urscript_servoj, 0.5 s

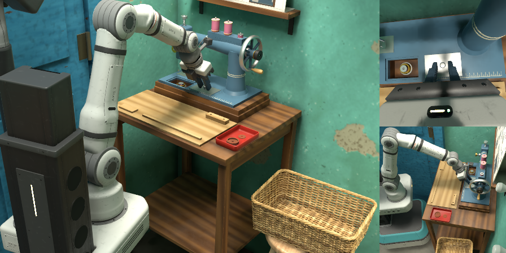R joints 10 12 108 -6 30 11, 619 -111 74, 48 -14 -86, -29 -96 -1, 26. Torso joints 224. Base. Camera -974 -716 793, 82 34 -46, 39 -92 1
servoj([0.1765, 0.2040, 1.8885, -0.0997, 0.5256, 0.1964])
rq_move(195)
set_torso([0.224])
set_base([0.000, 0.000, 0.0000])

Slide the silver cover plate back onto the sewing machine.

servoj([0.1768, 0.2062, 1.8908, -0.1010, 0.5207, 0.1973])
rq_move(255)
